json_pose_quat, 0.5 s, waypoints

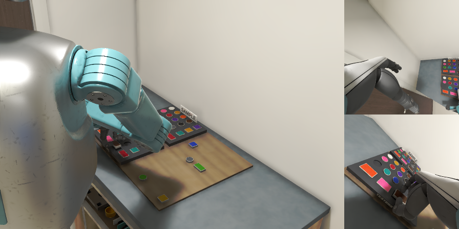R 435 -152 31, -1 -6 -100, 65 -76 3, 9, tips 18 30 107, 18 62 108, 6 45 63. L 473 -8 598, 0 0 -100, -100 0 0, 96, tips 15 12 123, 21 -106 124, 4 -106 125. Base. Camera -668 -440 830, 86 7 -51, 10 -99 3
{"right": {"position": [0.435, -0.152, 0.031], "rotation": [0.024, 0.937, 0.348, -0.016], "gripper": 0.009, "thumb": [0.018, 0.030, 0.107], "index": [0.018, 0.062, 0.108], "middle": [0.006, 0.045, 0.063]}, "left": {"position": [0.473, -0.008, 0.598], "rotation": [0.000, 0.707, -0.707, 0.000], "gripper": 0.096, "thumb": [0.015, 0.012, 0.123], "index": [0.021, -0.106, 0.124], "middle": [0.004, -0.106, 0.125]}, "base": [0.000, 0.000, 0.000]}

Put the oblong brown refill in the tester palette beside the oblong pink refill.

{"right": {"position": [0.436, -0.151, 0.024], "rotation": [0.027, 0.935, 0.354, -0.013], "gripper": 0.000, "thumb": [0.018, 0.034, 0.104], "index": [0.019, 0.056, 0.105]}}
